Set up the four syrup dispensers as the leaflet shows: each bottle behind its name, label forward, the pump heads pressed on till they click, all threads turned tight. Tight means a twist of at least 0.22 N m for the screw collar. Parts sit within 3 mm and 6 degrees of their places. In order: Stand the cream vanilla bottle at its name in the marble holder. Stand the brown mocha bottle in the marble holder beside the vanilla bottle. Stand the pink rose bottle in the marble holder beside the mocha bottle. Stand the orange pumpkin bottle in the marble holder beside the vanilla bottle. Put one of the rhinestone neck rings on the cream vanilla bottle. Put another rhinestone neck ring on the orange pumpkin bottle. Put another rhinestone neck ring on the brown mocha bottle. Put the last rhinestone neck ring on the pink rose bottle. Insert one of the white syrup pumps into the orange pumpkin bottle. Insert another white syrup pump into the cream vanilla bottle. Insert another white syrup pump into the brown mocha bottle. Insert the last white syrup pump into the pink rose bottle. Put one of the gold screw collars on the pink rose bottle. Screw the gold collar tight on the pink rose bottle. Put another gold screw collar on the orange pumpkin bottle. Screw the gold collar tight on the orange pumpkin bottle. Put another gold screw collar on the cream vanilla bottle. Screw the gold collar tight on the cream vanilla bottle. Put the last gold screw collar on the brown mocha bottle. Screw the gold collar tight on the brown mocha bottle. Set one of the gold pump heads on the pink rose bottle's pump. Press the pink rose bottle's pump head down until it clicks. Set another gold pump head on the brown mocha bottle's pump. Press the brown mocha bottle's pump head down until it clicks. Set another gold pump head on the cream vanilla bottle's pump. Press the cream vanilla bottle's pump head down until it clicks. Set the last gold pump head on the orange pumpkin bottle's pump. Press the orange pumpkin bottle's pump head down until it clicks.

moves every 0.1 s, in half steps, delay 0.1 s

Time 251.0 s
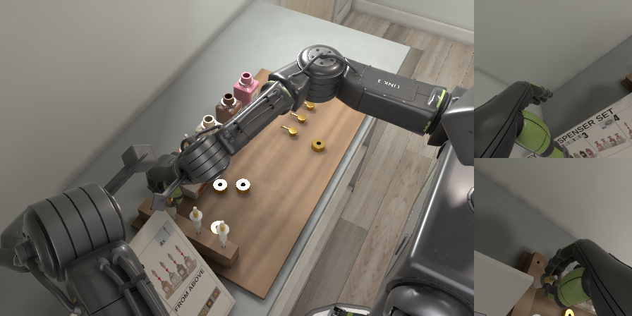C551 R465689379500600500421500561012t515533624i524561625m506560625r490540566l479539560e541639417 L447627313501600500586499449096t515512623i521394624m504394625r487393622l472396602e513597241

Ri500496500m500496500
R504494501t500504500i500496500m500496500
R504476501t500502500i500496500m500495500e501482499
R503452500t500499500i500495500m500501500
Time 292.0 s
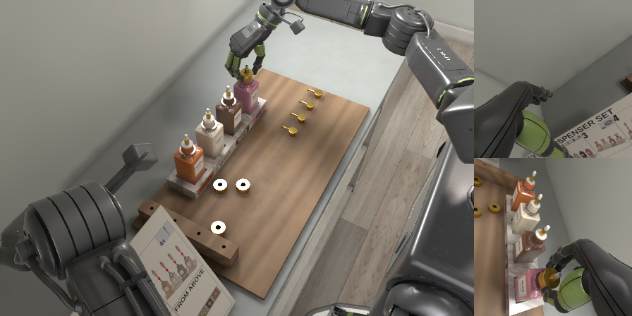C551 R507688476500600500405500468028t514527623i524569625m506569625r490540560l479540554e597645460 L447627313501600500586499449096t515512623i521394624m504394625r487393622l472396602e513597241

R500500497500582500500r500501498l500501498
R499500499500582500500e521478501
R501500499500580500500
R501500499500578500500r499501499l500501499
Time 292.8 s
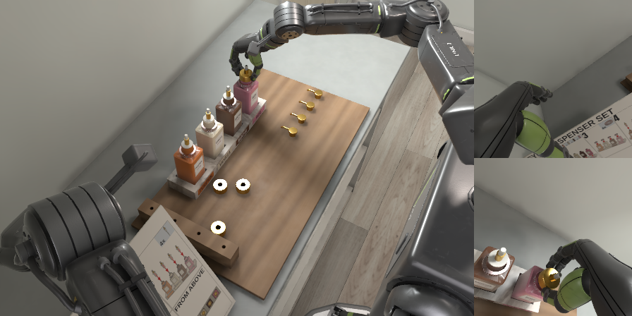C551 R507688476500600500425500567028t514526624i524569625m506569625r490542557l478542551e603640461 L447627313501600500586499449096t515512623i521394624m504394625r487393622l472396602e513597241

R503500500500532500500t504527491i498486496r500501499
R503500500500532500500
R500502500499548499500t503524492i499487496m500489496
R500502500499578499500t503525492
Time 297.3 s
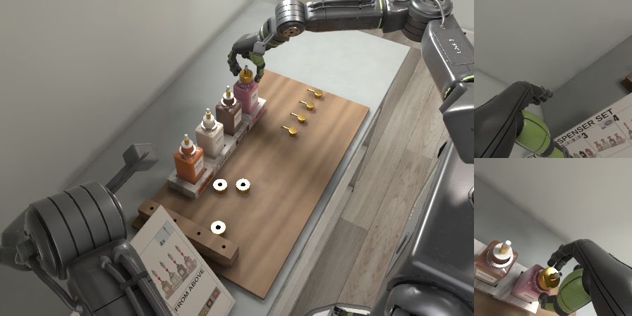C551 R507688476501600500412501548046t515516624i524577625m506577625r490540566l479539559e605637461 L447627313501600500586499449096t515512623i521394624m504394625r487393622l472396602e513597241

R503498500499424501500
R503496500499424501500
R501496501501422501500e457534496 Le499502501
R501498499501412501500
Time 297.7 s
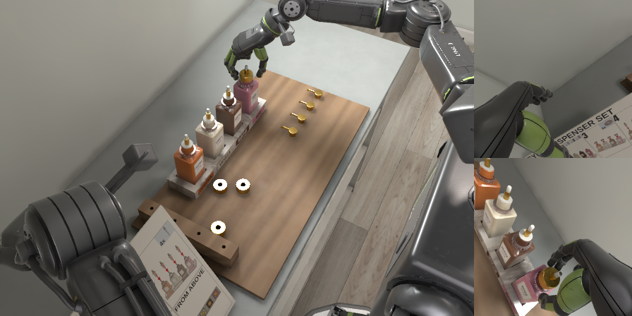C551 R507688476500600500400500492046t515516624i524577625m506577625r490540566l479539559e604641461 L447627313501600500586499449096t515512623i521394624m504394625r487393622l472396602e513597241

R504500498500406500500t500508500i500492500m500492500
R501498499500416500500t500512500i500488500m500488500
R501498499500436500500t500511500i500489500m500489500
R503496497500466500500t501501499i500501499m500501499
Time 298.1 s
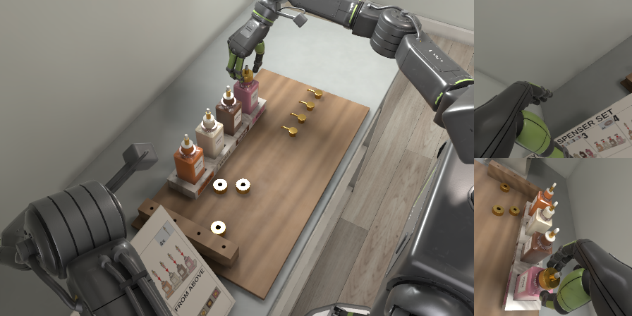C551 R507688476500600500425500433033t515523624i524570625m506570625r490540566l479539559e587646457 L447627313501600500586499449096t515512623i521394624m504394625r487393622l472396602e512597241

Rt501512496i499498498m500498497r500500498l500501498
Rt502523492i498492497m500492496r500500497l501500497
R504498501503510500500t502524492i498488497m500489496r500500497l501501497
R503496500501534501500t501524492i498485496m499485495r500500497l501501497
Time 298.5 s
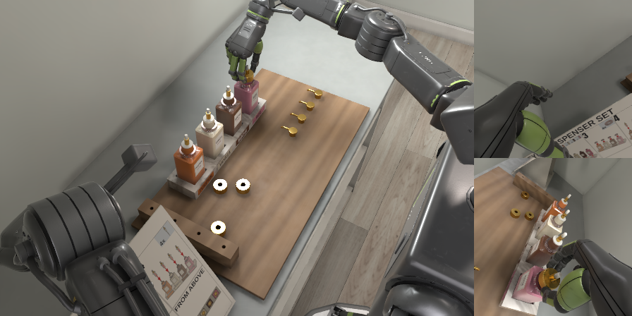C551 R507688476500600499436500423029t516527623i524570625m506570624r490540564l479539558e580645455 L447627313501600500586499449096t515512623i521394624m504394625r487393622l472396602e513597241

R501496499500558500500r500500497
R501498499499578499500r500500497l500500498
R503498497500590500500t503525492i499487497m500487496r500500497l500500498e583488520
R504498498500588500500
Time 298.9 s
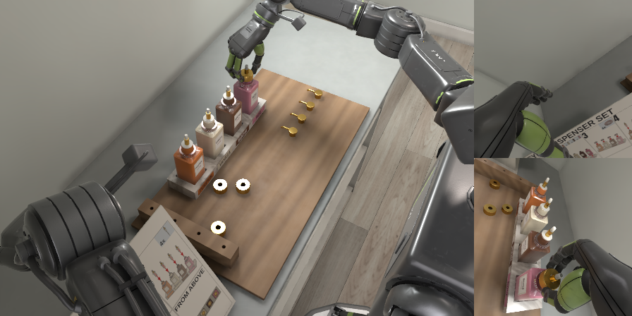C551 R507689476501600500411501454027t514526623i523568624m505569624r490540560l479540554e595646460 L447627313501600500586499449096t515512623i521394624m504394625r487393622l472396602e513597241

R501500499500584500500r500501497l500501498
R500500500500582500500
R501500499500580500500
R501502499500580500500r499501499l500501499
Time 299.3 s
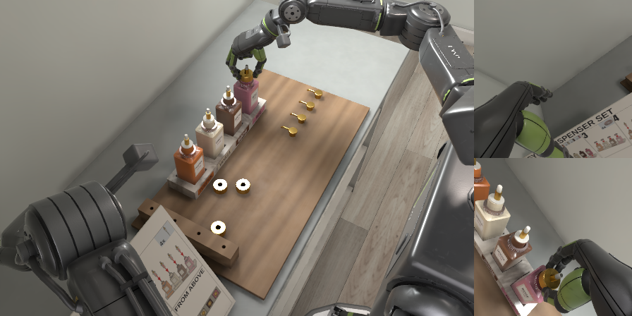C551 R507688476500600500401500517027t514527623i524568625m506569625r490541557l478541552e605642461 L447627313501600500586499449096t515512623i521394624m504394625r487393622l472396602e513597241

R501502499500584500500
R501502499501592499500
R500502500500598497500r500501499
R501502501499604499500
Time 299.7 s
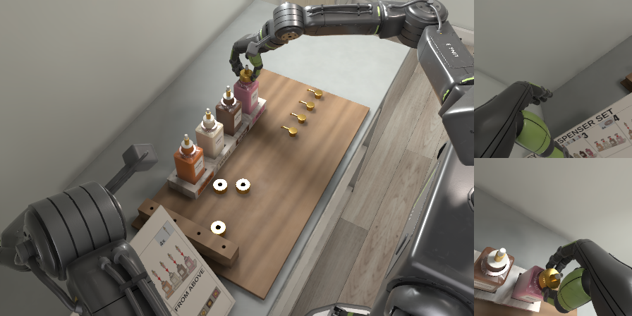C551 R507688476500600500431500572027t514527623i524568625m506569625r490542556l478542551e601640461 L447627313501600500586499449096t515512623i521394624m504394625r487393622l472396602e512597241

R501502501500608497500
R503502500500608497500e401498467
R503502500500608497500
R503502500500610497500
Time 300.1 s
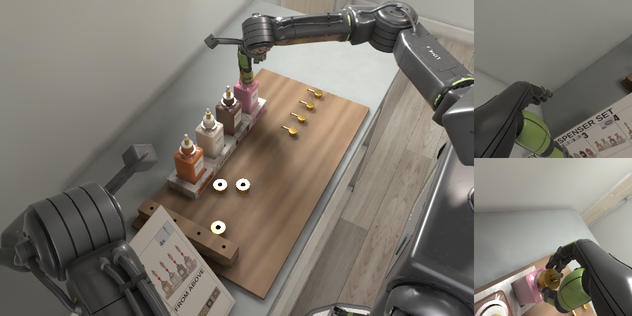C551 R506688476499600500504500600027t514526623i524568625m506569625r490543556l478542551e583640456 L447627313501600500586499449096t515512623i521394624m504394625r487393622l472396602e512597241

R503504497500604497500e406498442
R504502498499590499500e418484441
R506502500499580499500t505526491
R506502500500558500500t502513497i499493499m500493498
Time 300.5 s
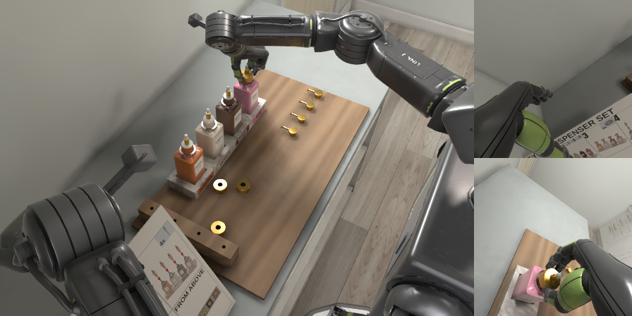C551 R506689476500600500572500570027t514526623i524568625m506569625r490543556l478542551e564639445 L447627312501600500586499449096t515512623i521394624m504394625r487393622l472396602e512597241

R504502498500528500500t499500500i500499500m500499500e467498468
Rt499498500i500502500m500502500
R504500498499502501500t500497500i500505500m500505500
R504500498t501493500i500509500m500509500r500499502l500499501
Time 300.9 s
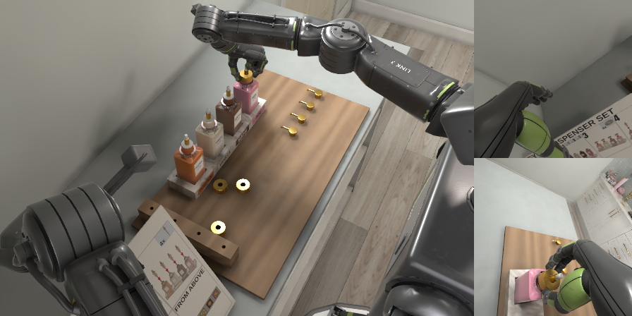C551 R506689476500600501588499548031t513523624i524568625m506569625r490543556l478542551e556639438 L447627313501600500586499449096t515512623i521394624m504394625r487393622l472396602e513597241

Rt501492500m500506500r500497503l500500503
Rt501495500i499504500r500498506l500499503
Rr500499504l501498506
Rm501500500
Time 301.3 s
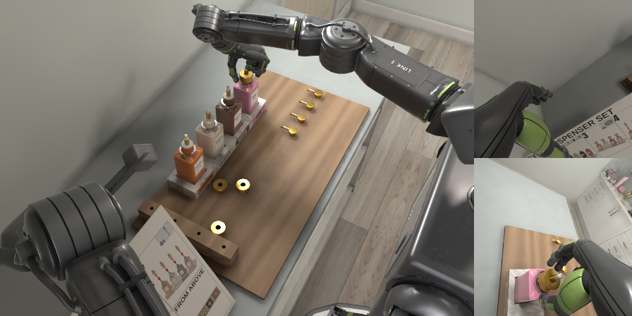C551 R506689476500600500588500547046t514516624i524577625m506577625r490540559l478541553e556639438 L447627313501600500586499449096t515512623i521394624m504394625r487393622l472396602e513597241

Rr500500502l500500503
R503496500500502500500r500500502l500500502
R504496501500486500500r500500502
R504498501500458500500r500500502
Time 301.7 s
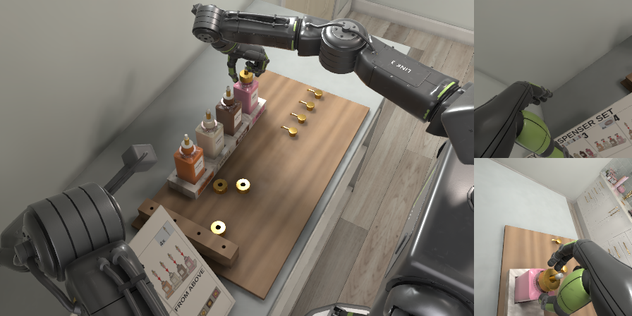C551 R506689476500600500588500547046t514516624i523577625m507577625r490540563l478540558e556639438 L447627313501600500586499449096t515512623i521394624m504394625r487393622l472396602e513597241

R506498500500432500500r500500502
R506498500500412500500r500500502
R504498501499404501500e576480550
R503498500499402501500
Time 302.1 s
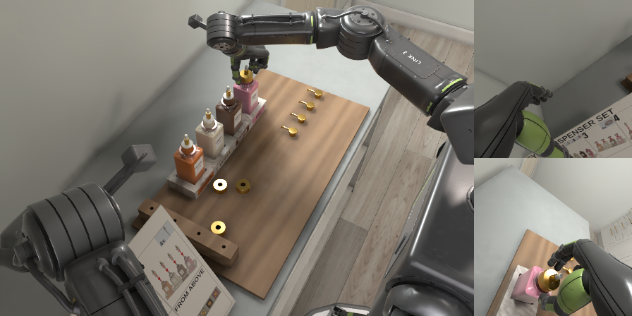C551 R506689476500600500557499582046t514516624i523577625m507577625r490540565l478539559e568636448 L447627313501600500586499449096t515512623i521394624m504394625r487393622l472396602e513597241

R503498497500402500500
R503498497500402500500e584498533
R503498500499402501500
R503498500499402501500
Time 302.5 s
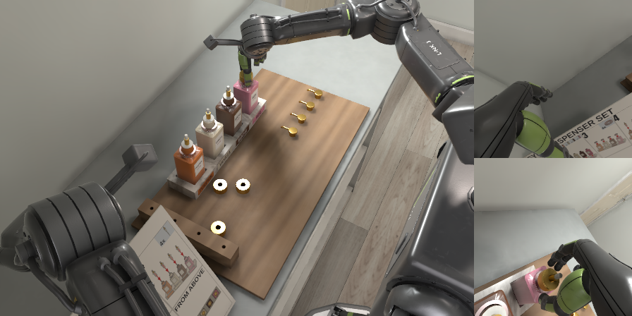C551 R506689476501600501485499599046t514516624i523577625m507577625r490540566l478539559e587634457 L447627313501600500586499449096t515512623i521394624m504394625r487393622l472396602e513597241

R503498500499404501500e568508515
R503498500499408501500
R503498500499414501500
R503498500499420501500
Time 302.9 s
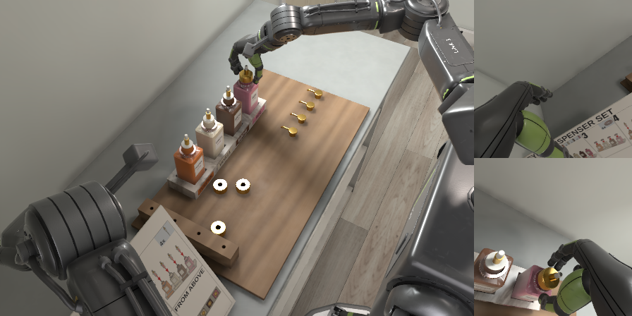C551 R507689476501600501422500563046t514516624i523577625m507577625r490540566l478539559e603636461 L447627313501600500586499449096t515512623i521394624m504394625r487393622l472396602e513597241

R501496501497424503500
R501496501497424503500
R503498503500424503500
R503498500501422501500e460536495 Le497500500
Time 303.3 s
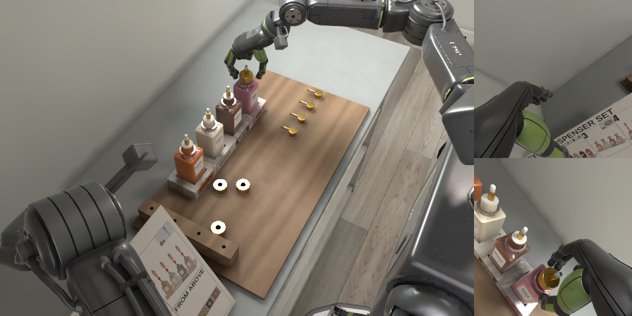C551 R507689476500600500400500508046t514516624i523577625m507577625r490540566l478539559e605640461 L447627313501600500586499449096t515512623i521394624m504394625r487393622l472396602e512597241

R503498500500412500500
R503500500500406500500t501507500i500493500m500494500
R501498499501414501500t501512500i500489500m500489500
R500496497501432501500i500489500m500489500
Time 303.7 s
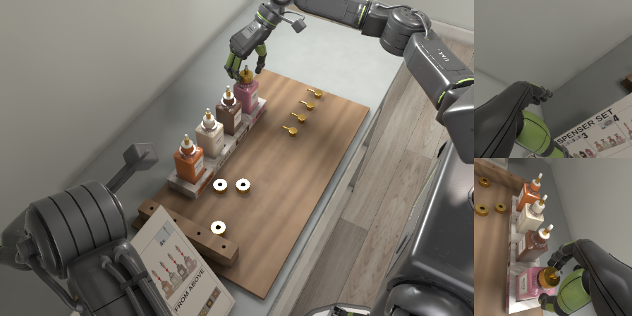C551 R507689477500600500416500446043t515517624i523575625m507576625r490540566l478539559e592646459 L447627313501600500586499449096t515512623i521394624m504394625r487393622l472396602e512597241

R503496497500464500500t500498500i500501500m500501500
Rt500506498i500499499m499500498r500500499l501500499
Rt500518495i499494498m499494497r500500497l501500497
R504498501503506500500t502526492i498487497m499488496
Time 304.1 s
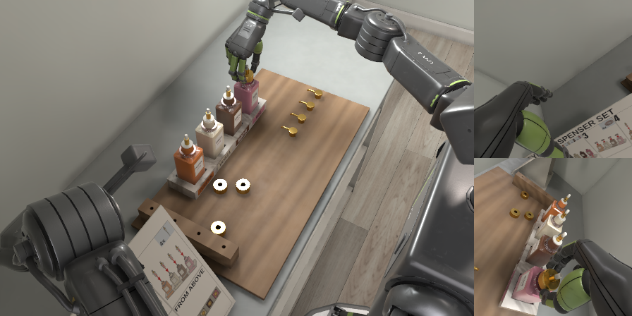C551 R507689476500600499436499423032t516523624i524570625m506571625r490540566l479539559e580645455 L447627313501600500586499449096t515512623i521394624m504394625r487393622l472396602e512598241

R503498500501530499500t502523493i498487497m500488496r500500497
R501498499500556500500t502525492i498485496m500485495r500500497l500500498
R503500500500578500500i499485496l500500498
R504500498500590500500r500500497l501501498e584490522
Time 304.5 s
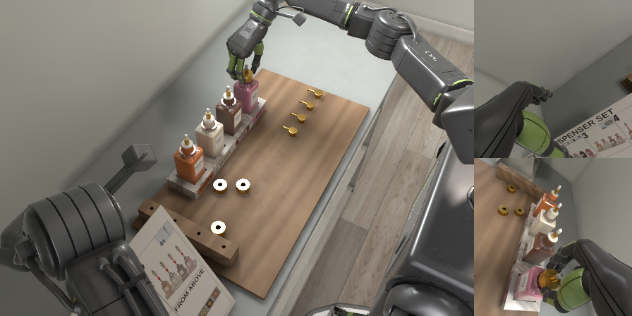C551 R507689476500600500421500439028t515526623i523568625m506569624r490540562l479540556e589646458 L447627313501600500586499449096t515512623i521394624m504394625r487393622l472396602e512598241

R504500498500590500500t503526491r500501497l501501498
R501502499500584500500
R500502500500580500500t504527491i498487496r500501498l500500498
R501502499500580500500
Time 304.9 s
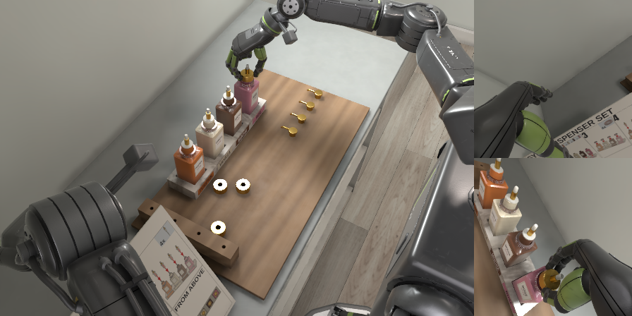C551 R507689476501600500400501499027t514526624i524567625m506569624r490540559l479541553e604644461 L447627313501600500586499449096t515512623i521394624m504394625r487393622l472396602e512598241

R501502499500580500500
R503502500500584500500t505527491r500501499l500501499
R503504500501590499500
R501504501501592499500
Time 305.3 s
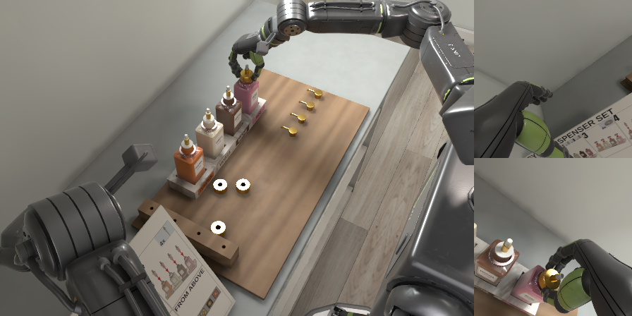C551 R507689476500600500418500558027t514526624i524567625m506569624r490541557l479541552e604641461 L447627313501600500586499449096t515512623i521394624m504394625r487393622l472396602e512598241

R501502501501582499500r499501499
R503502500500570497500
R503502500500566497500
R503502500501560499500e447494483
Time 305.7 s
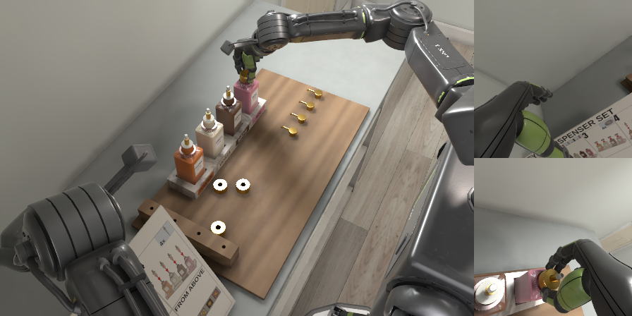C551 R506689476500600500467500594027t515526624i524567625m506569624r490542556l478541551e592640459 L447627313501600500586499449096t515512623i521394624m504394625r487393622l472396602e512598241

R504502498501548499500
R506502500499538499500
R504502501499532499500
R504502501501532499500
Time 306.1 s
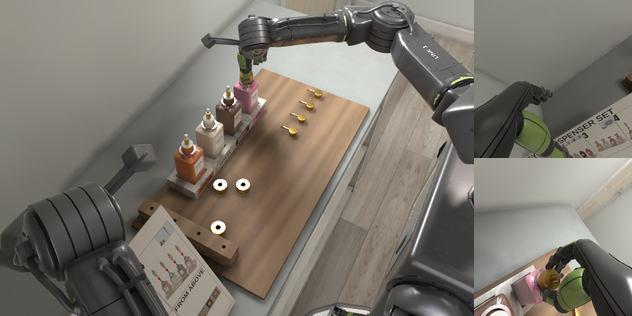C551 R506689476500600500504500600027t516526624i524567625m506569624r490542556l478542551e583640456 L447627313501600500586499449096t515512623i521394624m504394625r487393622l472396602e512597241

R503502500501532499500
R503502500499532499500
R504502501499532499500
R506500500500532500500
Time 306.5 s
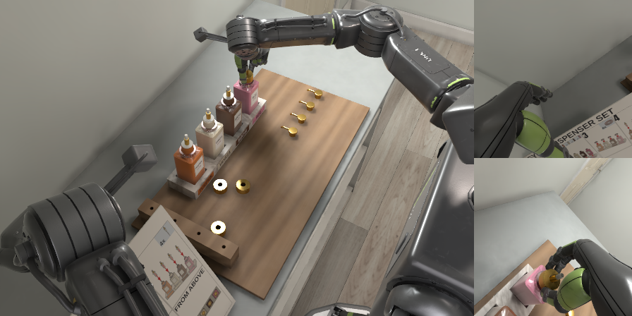C551 R506689476500600500528500596027t515526624i524567625m506569624r490542556l478542551e576640453 L447627313501600500586499449096t515512623i521394624m504394625r487393622l472396602e512597241

R506500500500532500500
R506502500499530499500t507527490r500501499
R503498500500492500500
hold
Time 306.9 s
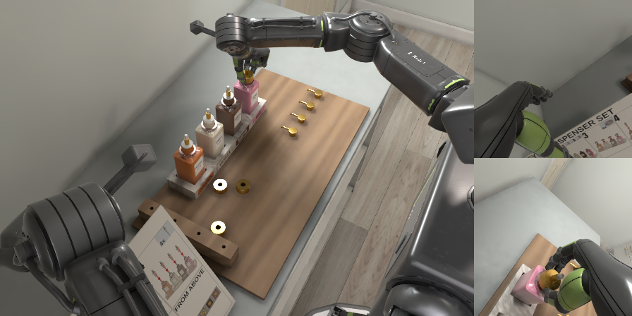C551 R506689476500600500550500587027t513526624i525566625m507569625r490542556l478542551e571641450 L447627313501600500586499449096t515512623i521394624m504394625r487393622l472396602e512597241

hold
hold
R503498500
R503498500500504500500
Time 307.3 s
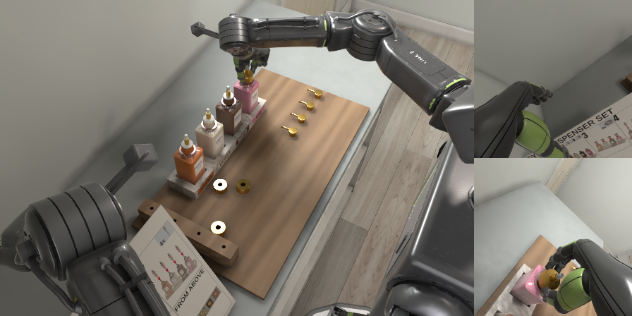C551 R506689476500600500542500591027t515526623i525567625m507569625r490543556l478542551e573641451 L447627313501600500586499449096t515512623i521394624m504394625r487393622l472396602e512597241

R503498500500516500500
R503498500500528500500
R503498500500532500500e470488480
R504498498500530500500t509527491i497487496
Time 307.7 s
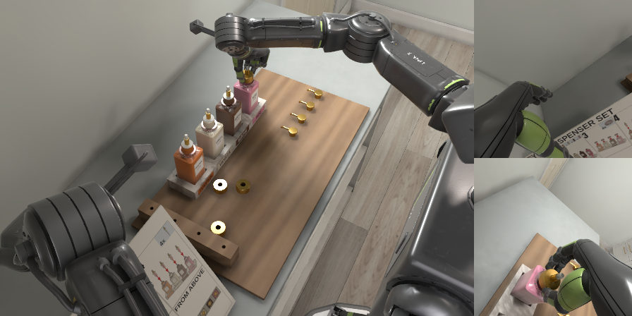C551 R506689476500600500551500586027t513526623i525567625m507569625r490543556l478542551e570642450 L447627313501600500586499449096t515512623i521394624m504394625r487393622l472396602e512597241

hold
R506498500500506500500
Rt511528491i497489497
hold
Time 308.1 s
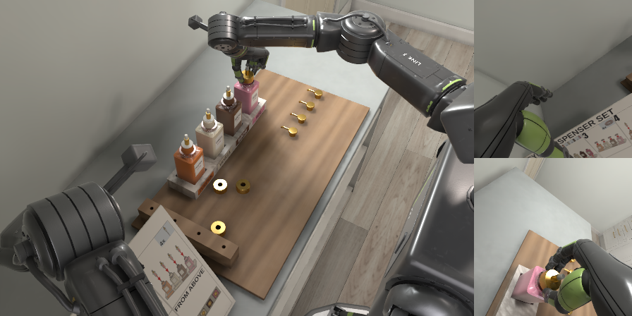C551 R506689476500600500562500579027t512526623i524566625m507570625r490543556l478542551e567640448 L447627313501600500586499449096t515512623i521394624m504394625r487393622l472396602e512597241

R503498500500496500500t508519495i498493498m499490497
R504498501500480500500t502504499i500498499m500497499
R506498500501472501500t499498500i501501500m500501500
R506498500500482503500t499497500i501503500m500504500
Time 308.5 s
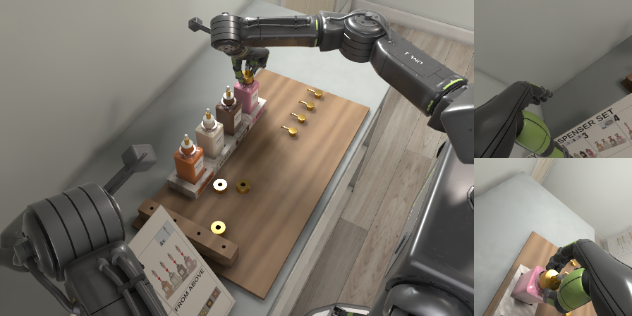C551 R506689476500600501554499584029t514524624i524567625m507570625r490543556l478542551e569640449 L447627313501600500586499449096t515512623i521394624m504394625r487393622l472396602e512597240

R503498500499494501500t499494500i500507500m500507500r500500501l500500501
Rt500492500i500509500m500507500r500498504l500500503
R500494500t501493500m500503500r500499503l500499503
R501474499t502497500r500498506l501498505e497484497
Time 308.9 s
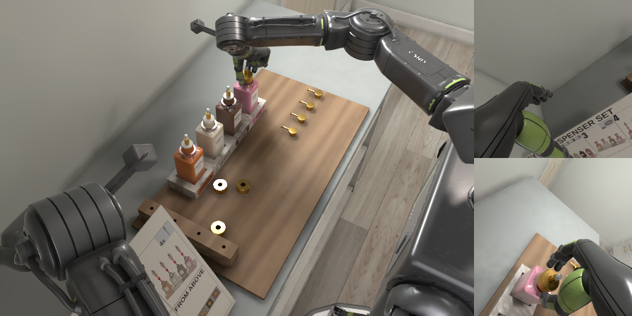C551 R506689476499600500549500587044t513517624i524575625m507577625r490541558l478541553e571640450 L447627313501600500586499449096t515512623i521394624m504394625r487393622l472396602e512597241

R503448500t501500500i499501500l500499503e498466496
R503422497t501501500r500500504l500500503e495442490
R504420484500498500500t501498500i500503500m499503500r500500502l500500502e497428486
R500450453500496500500r500500502e497442486
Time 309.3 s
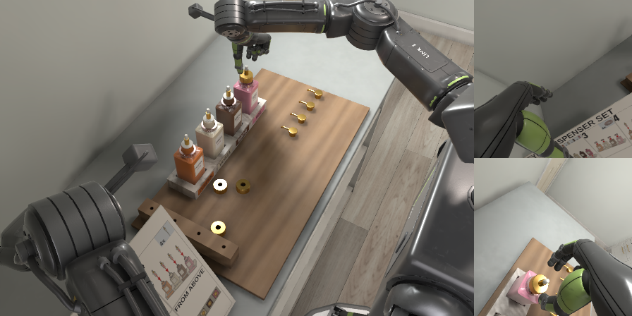C551 R506676475499600500549500587046t515516624i524577625m507577625r490541564l478540557e571632449 L447627313501600500586499449096t515512623i521394624m504394625r487393622l472396602e512597241

R498494426500496500500r500500502e494462486
R498528415500496500500l501500501e488472483
R499546417499496499500r500500501e481476479
R499550417499496499500e475488479
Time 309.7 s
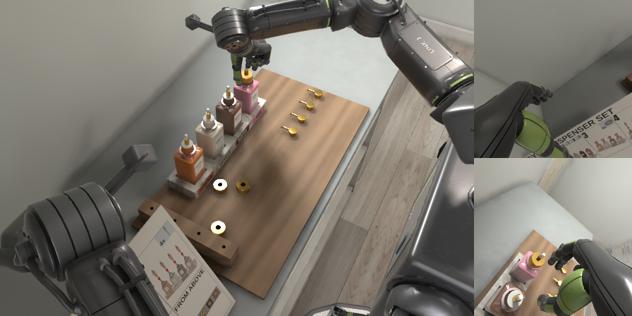C551 R505677459499600501546500589051t515513624i524580625m506580625r490541566l479540559e570622446 L447627313501600500586499449096t515512623i521394624m504394625r487393622l472396602e512597241

R499550417500496500500l500499501e473504482
R501552418500496500500e470516482
R499552417
R499552417499496499500
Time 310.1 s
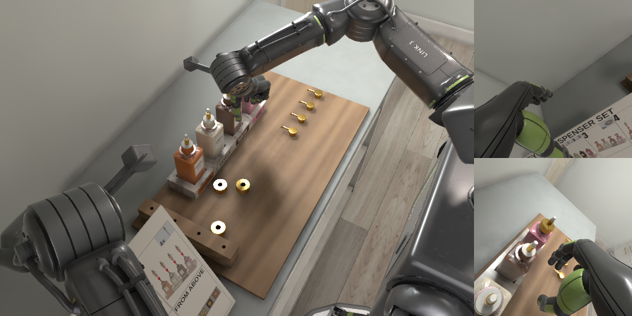C551 R505689441499600501544499590051t515513624i524580625m506580625r490540566l479539560e565622442 L447627313501600500586499449096t515512623i521394624m504394625r487393622l472396602e512597241

R499550417
R499550417499496501500
R498552418499496501500
R499552419500496500500e458532460
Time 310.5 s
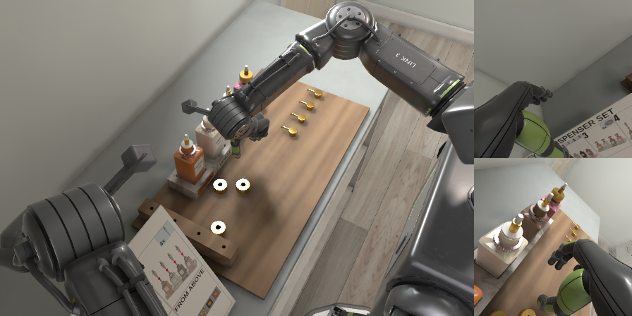C551 R504700422499600501541500591051t515513624i524580625m506580625r490540566l479539560e556628436 L447627312501600500586499449096t515512623i521394624m504394625r487393622l472396602e512597241

R500550431500496500500e462530461
R500546459e475528474
R502538486e490524490
R504522498e497514497
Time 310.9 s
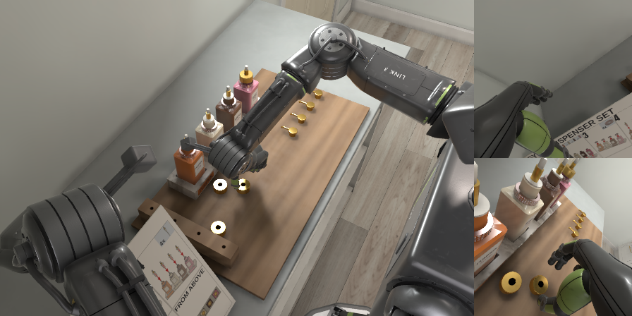C551 R503712409499600501539499592051t515513624i524580625m506580625r490540566l479539560e548635429 L447627312501600500586499449096t515512623i521394624m504394625r487393622l472396602e512597241

hold
hold
hold
hold
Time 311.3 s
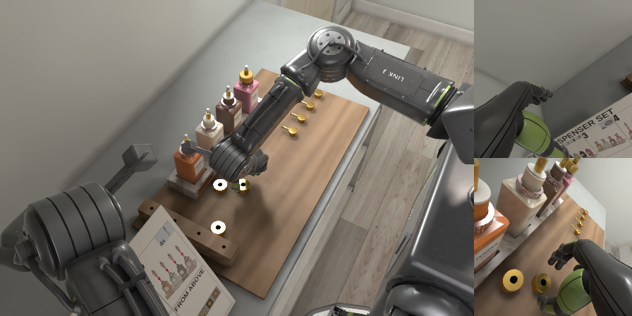C551 R503714409499600501539500592051t515513624i524580625m506580625r490540566l479539560e548636429 L447627313501600500586499449096t515512623i521394624m504394625r487393622l472396602e512597241

hold
R501498501
R500498503
hold
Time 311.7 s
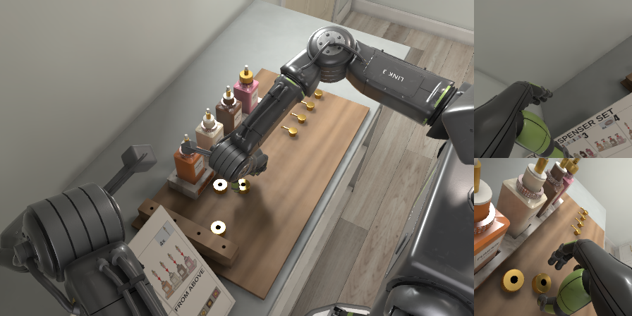C551 R503713410499600501539500592051t515513624i524580625m506580625r490540566l479539560e548636429 L447627313501600500586499449096t515512623i521394624m504394625r487393622l472396602e512597241

hold
R503512500t500502500i500498500m500498500
R503528500t500504500i499499500m500499500
R504532501t500509499i499496500m500496499r500500498l500501498
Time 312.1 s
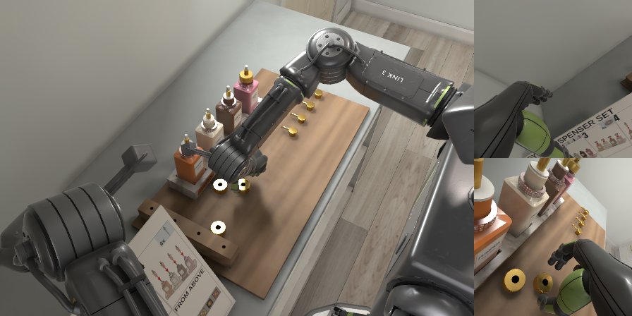C551 R503716410500600501539500592050t515514624i524579625m506579625r490540566l479539560e548637428 L447627313501600500586499449096t515512623i521394624m504394625r487393622l472396602e512597241

R504528501t500502500i500499500m500499500r500500499l501500500
R504514501499498499500t500506500i500496500m500497500r500500499l500500499
R503504500t500507501i500491501m500491501r500500501l500500501
Rt500510501i500489501m500489501
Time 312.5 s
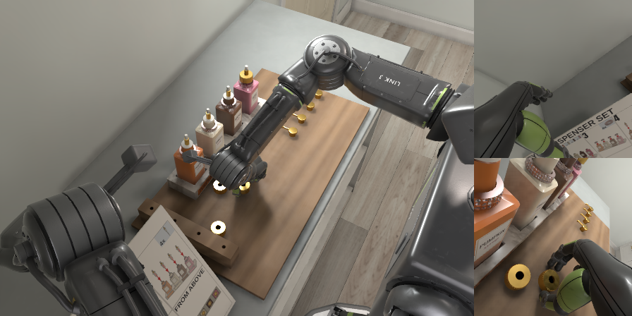C551 R503721410500600500538500592040t515521624i524575625m506576625r490540565l479539559e547641428 L447627313501600500586499449096t515512623i521394624m504394625r487393622l472396602e512597241

Rt500505500i500493500m500493500
Rt500505499i500499499m500499499r500500499l500500499
Rt501512496i499497498m500497497r500500497l501500497
Rt501511497i499498499m500497498
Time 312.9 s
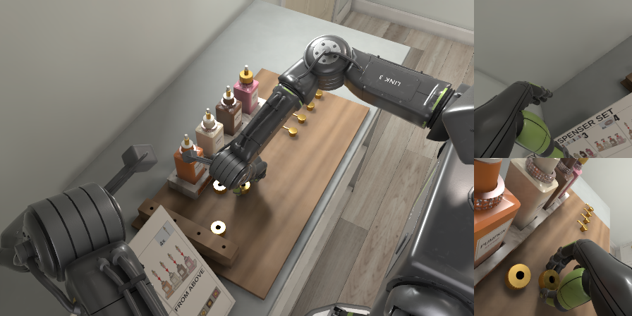C551 R503721410500600500538500592031t515525625i524570626m506571625r490540565l478539559e547641428 L447627313501600500586499449096t515512623i521394624m504394625r487393622l472396602e512597241

R504494501t501511497i499494499m500493498r500500497l501501497
R504478501501486501500t500510498i499493499r500500497
R501460501499468501500l500500498
R501446501499444501500r500500497l500500498e523444522
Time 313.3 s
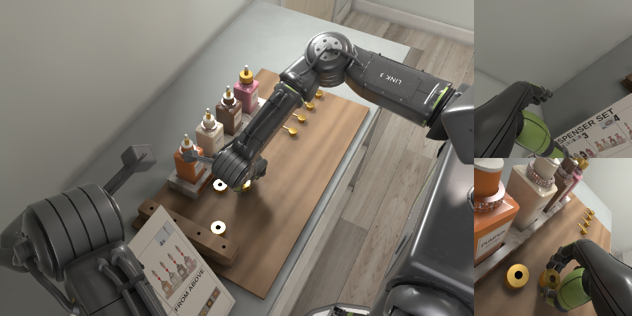C551 R503718410500600500531500595029t516526624i523569625m506570625r490540561l479540555e548640429 L447627313501600500586499449096t515512623i521394624m504394625r487393622l472396602e512597241

R504436501500426500500t501513497l500500498
R504434501500420500500r500501497l500501498
R503434500500418500500t501514497i500495499m500493498l500501498
R500436500500416500500t501515496i500494499m500492498l500501498e562450542
